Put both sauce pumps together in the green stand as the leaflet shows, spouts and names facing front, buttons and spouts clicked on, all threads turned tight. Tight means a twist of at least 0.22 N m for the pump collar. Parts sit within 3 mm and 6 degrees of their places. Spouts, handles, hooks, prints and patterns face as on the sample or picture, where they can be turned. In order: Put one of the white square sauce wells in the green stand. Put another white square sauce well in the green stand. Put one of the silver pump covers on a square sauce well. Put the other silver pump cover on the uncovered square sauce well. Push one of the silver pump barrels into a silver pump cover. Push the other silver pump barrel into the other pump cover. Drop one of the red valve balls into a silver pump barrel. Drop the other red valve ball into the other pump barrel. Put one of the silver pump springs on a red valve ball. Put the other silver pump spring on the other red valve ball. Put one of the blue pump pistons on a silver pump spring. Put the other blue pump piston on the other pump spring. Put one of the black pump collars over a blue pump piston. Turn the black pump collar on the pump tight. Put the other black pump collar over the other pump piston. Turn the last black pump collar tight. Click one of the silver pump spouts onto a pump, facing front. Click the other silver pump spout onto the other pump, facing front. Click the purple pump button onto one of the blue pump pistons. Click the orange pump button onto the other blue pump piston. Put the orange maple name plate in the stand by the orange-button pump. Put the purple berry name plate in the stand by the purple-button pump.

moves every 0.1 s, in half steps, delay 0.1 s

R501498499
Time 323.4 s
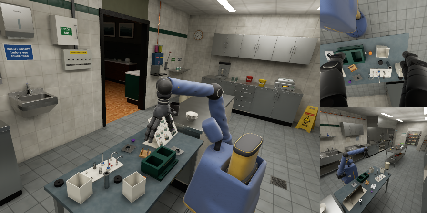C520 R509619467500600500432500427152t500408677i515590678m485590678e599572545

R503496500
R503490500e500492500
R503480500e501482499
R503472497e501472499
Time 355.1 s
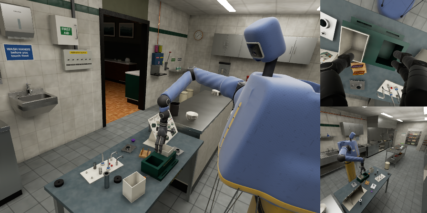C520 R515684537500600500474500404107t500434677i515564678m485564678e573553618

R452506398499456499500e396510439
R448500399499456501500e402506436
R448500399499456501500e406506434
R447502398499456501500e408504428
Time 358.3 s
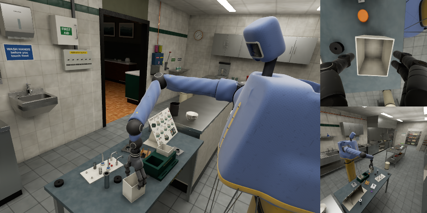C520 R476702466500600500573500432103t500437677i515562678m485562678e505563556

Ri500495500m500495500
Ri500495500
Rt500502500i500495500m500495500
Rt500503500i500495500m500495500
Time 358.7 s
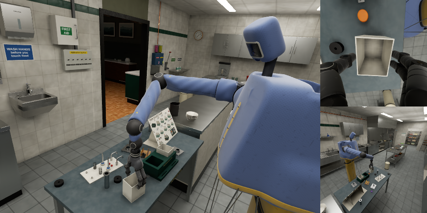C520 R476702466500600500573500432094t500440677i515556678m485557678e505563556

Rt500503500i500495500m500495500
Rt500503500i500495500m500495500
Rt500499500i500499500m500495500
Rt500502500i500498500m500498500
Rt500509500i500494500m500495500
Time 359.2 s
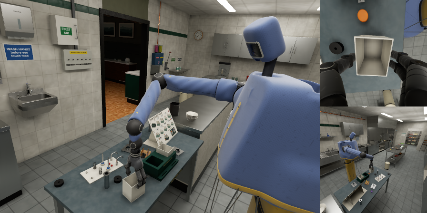C520 R476702466500600500573500432088t500441677i515552678m485552678e505563556

Rt500515499i500489499m500491499
Rt500516499i500489499m500489499
Rt500517499i500487499m500487499
Ri500486499
hold
Rm500487499
hold
R501494496
R501478499
R503454500500502500500
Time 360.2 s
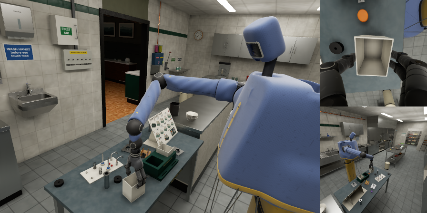C520 R476701466500600500573500432085t500444677i515551678m485551678e505563556

R506426508500508500500
R512406519500514500500
R522404539500528500500e534444552
R531416558501540499500e543450563
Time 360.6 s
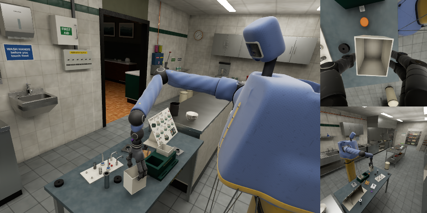C520 R477686469499600499568500426085t500444677i515551678m485551678e508554560

R539436576501554499500e557466581
R547454588501562499500e567480590
R552468595501566499500e577490597
R552472595500566500500e581494589
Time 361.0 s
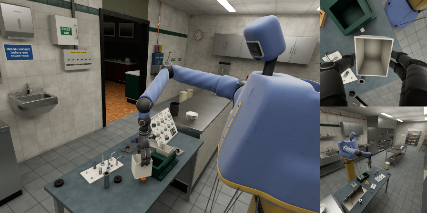C520 R486674486499600500533500406085t500444677i515551678m485551678e520546576

R552476592501566499500e584496586
R550476594501568499500e589496583
R550478594501568499500e596496584
R550480594501566499500e599498578
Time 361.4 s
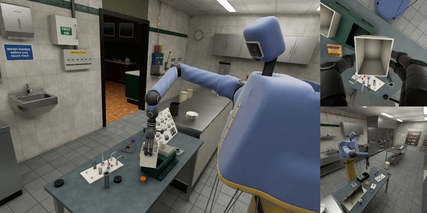C520 R497669507499600500485500401085t500444677i515551678m485551678e537545595

R545506581501558499500e585516564
R534534563501546499500e566530549
R520542534500526500500e537532525
R506536511500510500500e513524509
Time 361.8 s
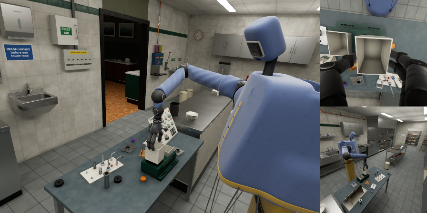C520 R505673523500600500448500414085t500444677i515551678m485551678e555547608

R501522499
R501504496
hold
hold
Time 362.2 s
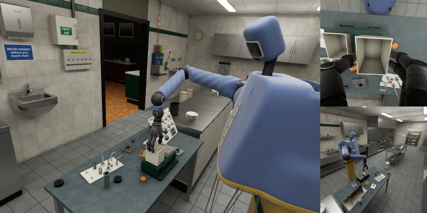C520 R505677524500600500447500415085t500444677i515551678m485551678e556550609

hold
R501502499
R499506499
R500508497
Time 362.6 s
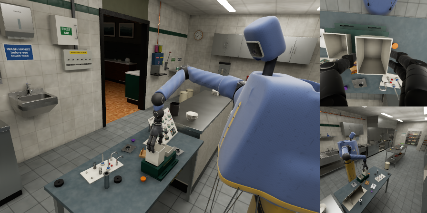C520 R506678524500600500447500415085t500444677i515551678m485551678e557551609

R501506499
R504508498499500501500
R504508498
R503504497500500500500
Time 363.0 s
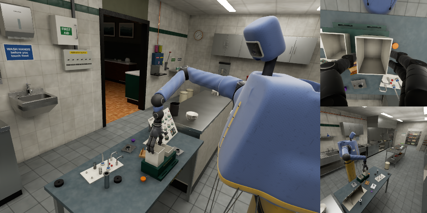C520 R505680524499600499447499415085t500444677i515551678m485551678e557552610

hold
hold
hold
R503512497
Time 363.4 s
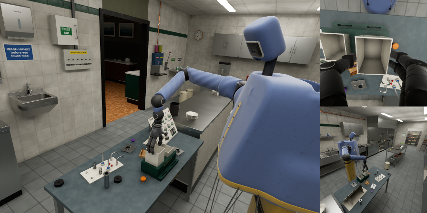C520 R505681524499600499447499416085t500444677i515551678m485551678e557553610

R501530499
R501550499
R501558499
R503558497e494536495
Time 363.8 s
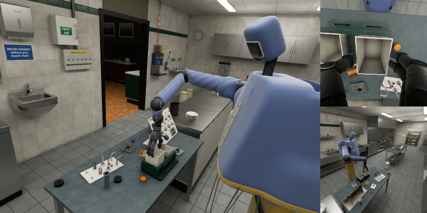C520 R505688524500600499446499416085t500444677i515551678m485551678e556557609

R503550497e494530495
R501534499e500520500
R504522498
R501506499
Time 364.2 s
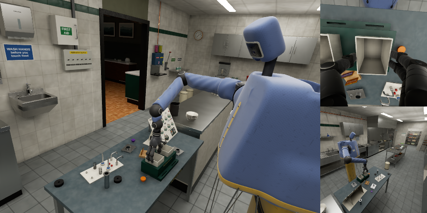C520 R505698524500600499446499416085t500444677i515551678m485551678e554564608

hold
hold
R501498499
hold
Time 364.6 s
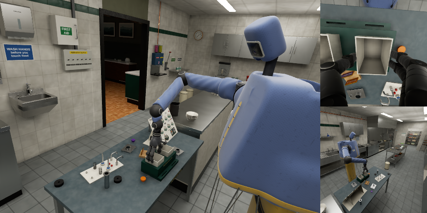C520 R505698524499600499446499416085t500444677i515551678m485551678e554564608

hold
hold
R503496497
hold
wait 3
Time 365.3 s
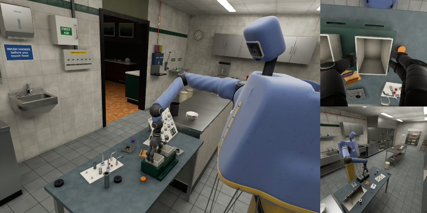C520 R505698524499600499446499416085t500444677i515552678m485552678e554564608

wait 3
Rt500513499i500489499m500490499
Rt500505500i500496500m500496500
Rt500499500i500501500m500501500
Rt500498500i500502500m500502500
Rt500497500i500503500m500503500
Rt500496500i500504500m500504500
Rt500492500i500510500m500510500
Rt500494500
Rt500497500
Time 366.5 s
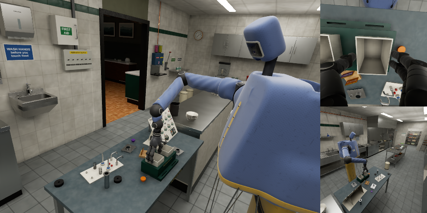C520 R506698524499600499447499415097t500438677i515558678m485558678e554564608

hold
hold
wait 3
R500482497t500504500i500499500m500499500
R501462501t500509500i500496500m500495500
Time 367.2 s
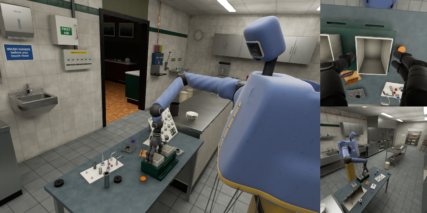C520 R506698524499600499447499415106t500435677i515563678m485564678e554564608

R511434512t500505500i500499500m500499500
R525422526501502499500t500509500i500494500m500494500
R545440551501504499500t500514499i500489500m500489500e577464543
R562474575501504499500t500514499i500488500m500488500e600480553
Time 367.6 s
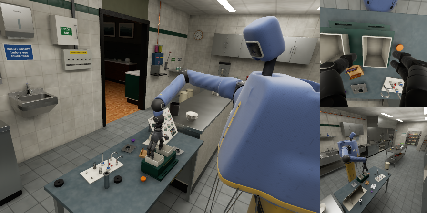C520 R508686527499600499446499416095t500443677i515561678m485560678e560557612

R573494587501506499500t500490500i500504500m500504500e620496555
R571498588500506500500i500508500e624498550
R574506588500506497500
R570496587501506499500
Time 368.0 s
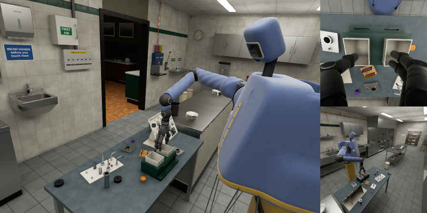C520 R522684545499600499443499418092t500443677i515557678m485557678e583555622

R572504584
R573500587501504501500
R573500587501506499500
R573502587501506499500
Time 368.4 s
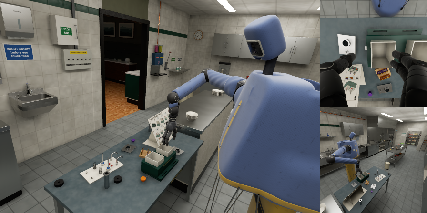C520 R536684563499600499440499420099t500439676i515560678m485560678e612556629

R568512586501506499500
R568526583503506500500e613512500
R558552571503504500500e582514496
R545574554500504500500e552518496
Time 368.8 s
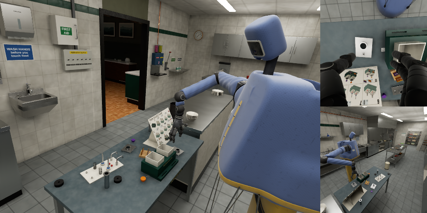C520 R551687582500600499437499422099t500438676i515560678m485560678e638559630

R527590535
R516592518
R507572504503500500500
R503548497e487526499
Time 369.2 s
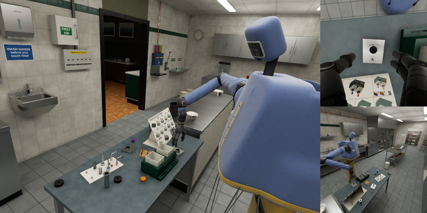C520 R558706591501600499435499424099t500438676i515560678m485560678e641563629

R501520496
hold
R500496497
hold
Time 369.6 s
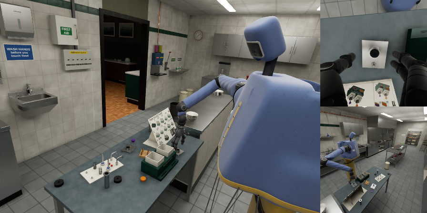C520 R558712591501600500435500424099t500438676i515560678m485560678e640566629

hold
hold
hold
R501496499
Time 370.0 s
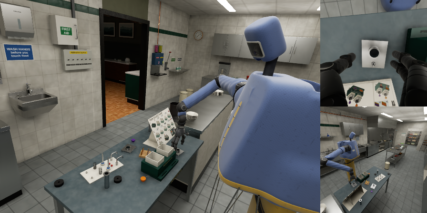C520 R558713591500600500435500424099t500438676i515560678m485560678e639566629

hold
R500496497
hold
hold
R501512499t500510500i500492500m500492500
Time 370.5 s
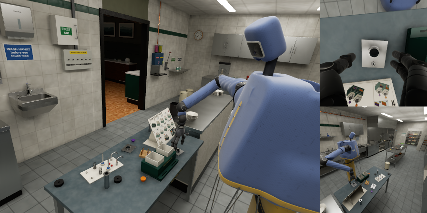C520 R558712591500600500435500424099t500438676i515560678m485560678e639566629

R503526497t500514500i500488500m500488500
R501536496501500501500i500488500m500488500
R501536496t500509500i500488500m500488500
R501528496t500503500i500496500m500496500
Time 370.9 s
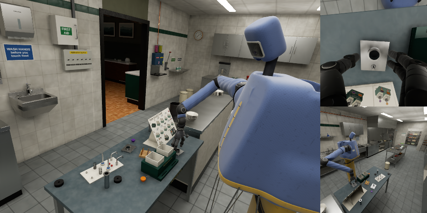C520 R558719591500600500435500424075t500451677i515548678m485549678e637568629

R503518497t500519497i500485498m500485498
Rt500501500i500498500m500499500
Rt500517497i500485498m500485498
R501496499t500495501i500502501m500502501
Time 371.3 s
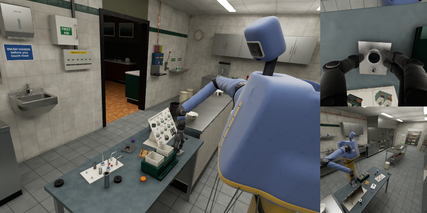C520 R558722591500600500435500424055t500461676i515539678m485539678e635570629

hold
hold
Ri500503500
hold
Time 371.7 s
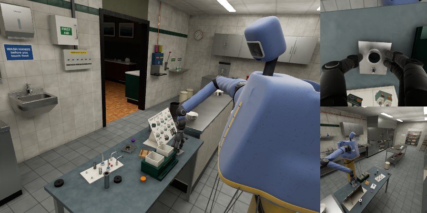C520 R558722591500600500435500424059t500458676i515540678m485540678e635569629

R503498497
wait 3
Rt500505500i500495500m500495500
hold
Rt500505500i500495500m500495500
Rt500505500i500495500m500494500
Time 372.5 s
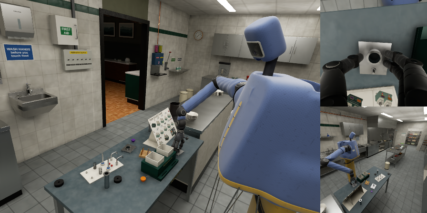C520 R558723591500600500435500424053t500462676i515537678m485537678e635570629

Rt500505500i500495500m500494500
Rt500505500i500495500m500494500
Rt500505500i500495500m500494500
Rt500505500i500495500m500494500
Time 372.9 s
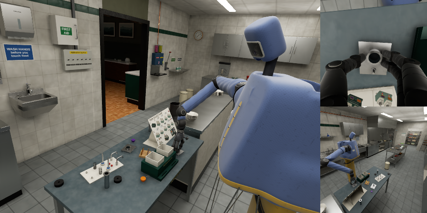C520 R558723591500600500435500424041t500467676i515531678m485530678e635570629

Rt500499500i500495500m500500499
Rt500506498i500495498m500494498
Rt500514496i500490497m500489497
Rt500515495m500489497
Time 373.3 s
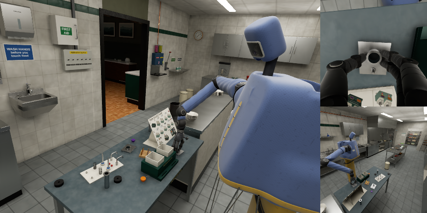C520 R558723591500600500435500424036t500469676i515528678m485528678e635570629

Rt500514496
Ri500490497m500489497
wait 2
R501476496
R503450497
R501420499t500515496e538476499
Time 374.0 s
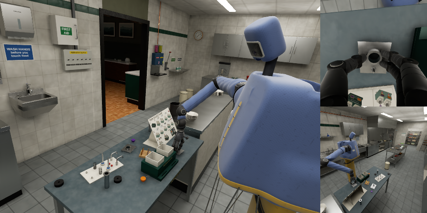C520 R558720591500600500435500424035t500470676i515528678m485527678e636569629

R500398497500498500500t500516495i500489497m500488497e544468499
R498386496500496500500t500517494i500487496m500487496
R497384494500492500500t500519493i500485495m500485495
R491386489499476499500i500486496
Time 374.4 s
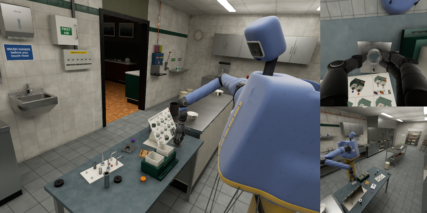C520 R558700591499600500437500422034t500471676i515528678m485527678e645564629

R484396482500458497500
R476426476501440499500
R472460472501430499500
R471486469499426499500e459492506
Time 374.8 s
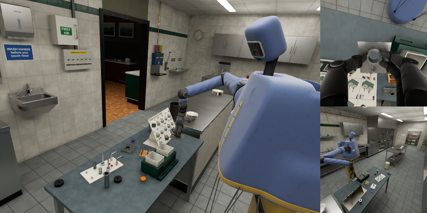C520 R554682587499600500467500406034t500471676i515528678m485527678e648560629

R473498470499426499500e453490504
R473500470500426500500
R474500469501426501500
R476500470500426500500
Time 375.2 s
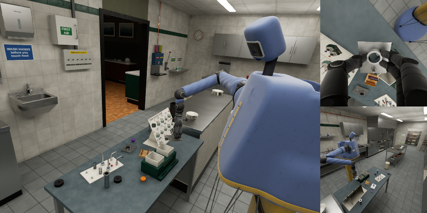C520 R548682582500600500520500402034t500471676i515528678m485527678e637559630

R473502470500426500500e458498502
R472502472499426501500e459496501
R473500470499426501500e460496499
R476500470499426501500e463500499
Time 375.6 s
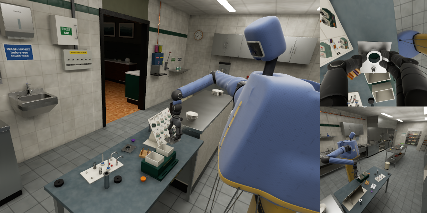C520 R542683576501600500568499427034t500471676i515528678m485527678e627558630

R476500470500426503500e462498498
R473502470500426503500
R473502470500426500500
R473502470500426500500
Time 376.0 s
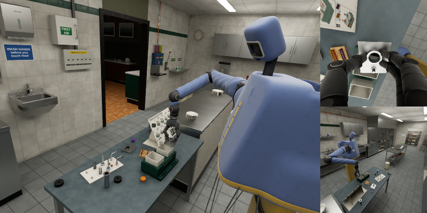C520 R537685570500600500596500472034t500471676i515528678m485527678e617557629

R473500470500426500500e454498494
R473500470499426501500e456494492
R473500470499426501500
R477502471500426500500
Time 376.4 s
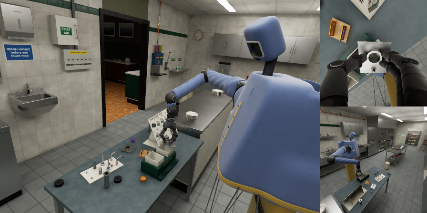C520 R530686565500600500596500526034t500471676i515528678m485527678e606556628

R474500472500426500500
R474500472500428500500
R477500474499436501500e466498490
R483500480499450501500e474496493
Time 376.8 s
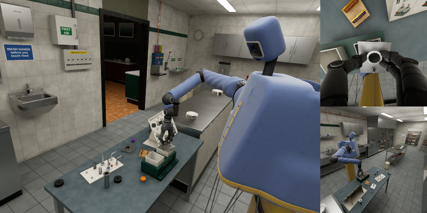C520 R525687559501600500570500572034t500471676i515528678m485527678e597557626

R489498485499468501500e486500495
R497496492500484500500e496498499
R501496496500494500500e499504499
hold
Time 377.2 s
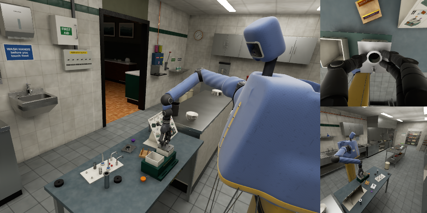C520 R523688557500600500553500585034t500471676i515528678m485527678e592556625

hold
hold
R500498497498502496500
R499502499497504492500
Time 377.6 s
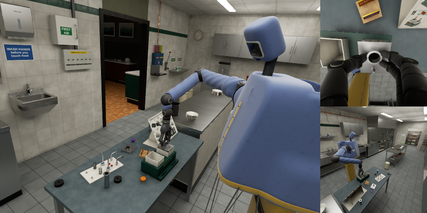C520 R523688557500600500553500585034t500471676i515528678m485527678e592556625

R499506499497504492500
R499508499497504494500
R501506499
R501506499
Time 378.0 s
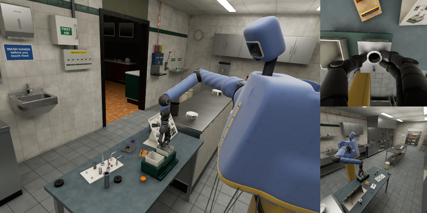C520 R522690557506600497556499583034t500471676i515528678m485527678e590556624

R503506497
R500506497
R500502497
hold
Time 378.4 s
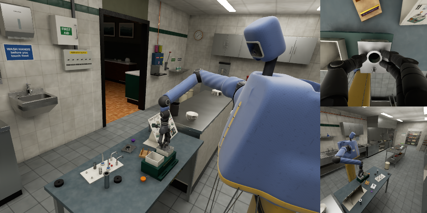C520 R522692557505600497556499583034t500471676i515528678m485527678e589558624

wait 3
R503498497t500510497i500492498m500493498
Rt500501500i500499500m500499500
Rt500499500i500502500m500501500
Rt500498500i500503500m500503500
Rt500497500i500504500m500504500
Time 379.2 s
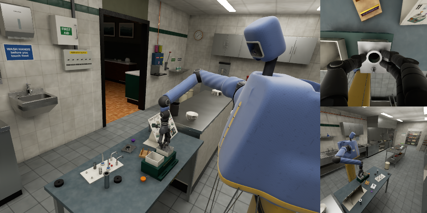C520 R522692557505600497556499583038t500469676i515530678m485528678e589558624

Rt500492500i500508500m500509500
Rt500491500i500511500m500510500
Rt500494500i500511500m500507500
Ri500508500
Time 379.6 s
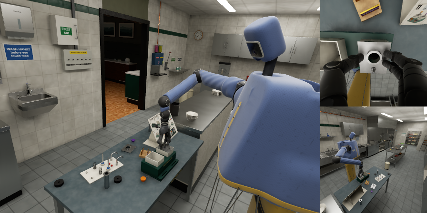C520 R522692557505600497556499583055t500461677i515538678m485538678e589558624

Ri500505500
hold
hold
R501476499503500503500t500498500m500501500
R497458500503502506500
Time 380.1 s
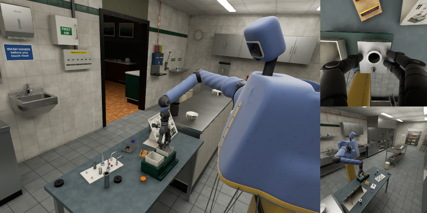C520 R522692557505600497556499583059t500460676i515544678m485539678e590557624

R474454508505510507500i500498500m500501500
R446466518505520507500i500497500m500501500e484482494
R416490527504530504500e460488488
R403510533501536501500
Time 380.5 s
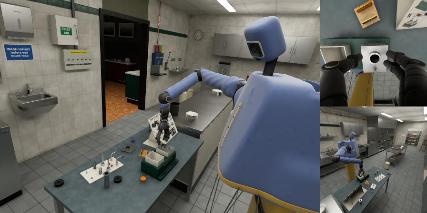C520 R517685560501600500561500579061t500458676i515543678m485540678e589554624

R398520535500536500500
R400520536501536501500
R401520535501536501500e441516479
R401518535501536501500e436516475
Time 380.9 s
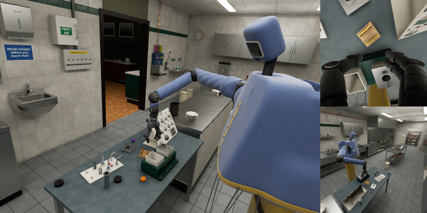C520 R496688568501600500580499560061t500458676i515541678m485540678e577556620

R403518533501536501500e435520471
R400520534502538504500e436522469
R398520535502538504500e434526465
R401520535501536501500
